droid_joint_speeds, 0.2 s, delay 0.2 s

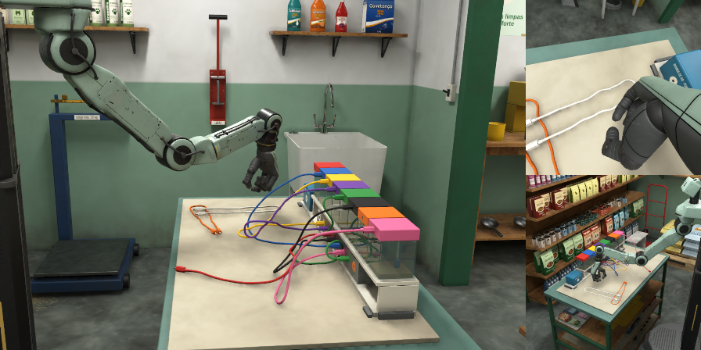R joints -12 39 69 13 -104 -8, 652 191 104, -53 -5 -85, 75 45 -49, 5, tips 22 39 129, 24 74 131, 8 53 89, -14 48 80. Torso joints 717. Base. Camera 31 -1440 595, 37 90 -24, 93 -37 2

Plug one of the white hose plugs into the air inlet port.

[-0.01, -0.13, -0.23, 0.86, 0.12, -1.31, 0.96, 0.000, 0.000, 0.000, 0.000, 0.000, 0.000, 0.000, 0.000, 0.000, 0.000, 0.000, 0.000, 0.000, 0.000, 0.000, 0.00]
